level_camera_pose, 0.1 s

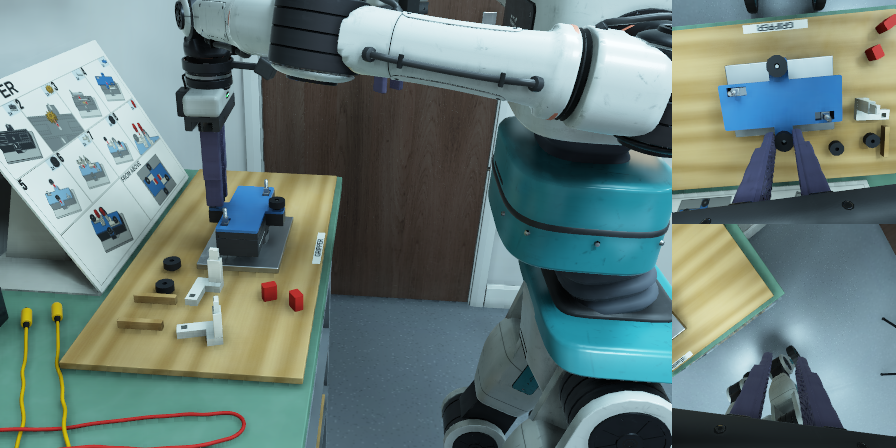R 101 260 1077, 0 100 0, 74 0 67, 31. L -170 373 830, 0 100 0, -1 0 -100, 23. Base. Camera 469, 1 45 89, 100 -3 0
R525565519500600500574500567031 L457593458500600500499500400023 B500500500

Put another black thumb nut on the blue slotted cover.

L457594457499600500454500411000
